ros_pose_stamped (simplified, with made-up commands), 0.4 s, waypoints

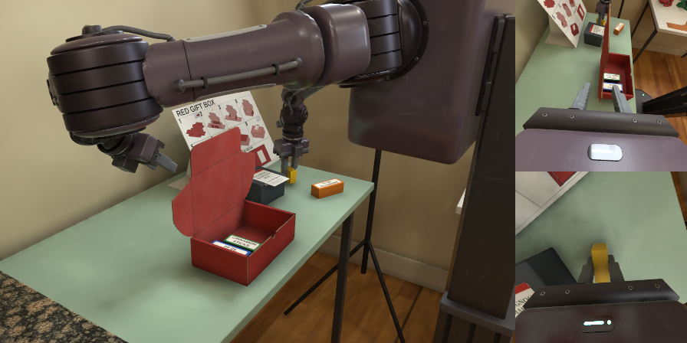R 568 -442 39, 8 -3 -100, -41 -91 0, 24. L 499 175 280, 4 -77 -64, -99 -10 6, 40. Base. Camera -161 763 632, 53 -75 -39, -81 -58 1
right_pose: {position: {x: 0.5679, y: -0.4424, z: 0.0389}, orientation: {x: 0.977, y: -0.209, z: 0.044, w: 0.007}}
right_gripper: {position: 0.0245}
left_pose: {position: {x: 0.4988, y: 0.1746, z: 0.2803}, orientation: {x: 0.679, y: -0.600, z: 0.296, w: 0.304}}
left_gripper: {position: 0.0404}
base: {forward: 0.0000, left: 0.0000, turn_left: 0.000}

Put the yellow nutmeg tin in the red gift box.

right_pose: {position: {x: 0.5616, y: -0.4351, z: 0.1133}, orientation: {x: 0.978, y: -0.205, z: 0.042, w: 0.010}}
right_gripper: {position: 0.0171}
left_pose: {position: {x: 0.4983, y: 0.1745, z: 0.2805}, orientation: {x: 0.681, y: -0.599, z: 0.295, w: 0.302}}
base: {forward: 0.0009, left: -0.0002, turn_left: 0.000}
